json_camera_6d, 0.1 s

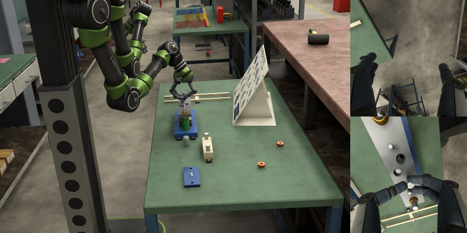R 36 -79 1854, -1 90 43, -97 -11 20, 4, tips 0 -10 129, 12 10 130, -12 10 130. L -232 -377 2233, 0 84 55, -91 -22 34, 126, tips 0 75 145, 12 -74 147, -12 -74 147. Base. Camera 822, -6 -91 -41
{"right": {"position": [0.036, -0.079, 1.854], "rotation": [-0.226, 0.413, -0.882, -0.974, -0.106, 0.200], "gripper": 0.004, "thumb": [0.000, -0.010, 0.129], "index": [0.012, 0.010, 0.130], "middle": [-0.012, 0.010, 0.130]}, "left": {"position": [-0.232, -0.377, 2.233], "rotation": [-0.408, 0.499, -0.764, -0.913, -0.221, 0.343], "gripper": 0.126, "thumb": [0.000, 0.075, 0.145], "index": [0.012, -0.074, 0.147], "middle": [-0.012, -0.074, 0.147]}, "base": [0.000, 0.000, 0.000]}

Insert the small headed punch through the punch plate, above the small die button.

{"right": {"position": [0.036, -0.072, 1.858], "rotation": [-0.226, 0.413, -0.882, -0.974, -0.105, 0.200], "gripper": 0.000, "thumb": [0.000, -0.008, 0.128], "index": [0.012, 0.007, 0.129], "middle": [-0.012, 0.007, 0.127]}, "left": {"position": [-0.232, -0.377, 2.233], "rotation": [-0.408, 0.500, -0.764, -0.913, -0.221, 0.344], "gripper": 0.126, "thumb": [0.000, 0.075, 0.145], "index": [0.012, -0.074, 0.147], "middle": [-0.012, -0.074, 0.147]}, "base": [0.000, 0.000, 0.000]}
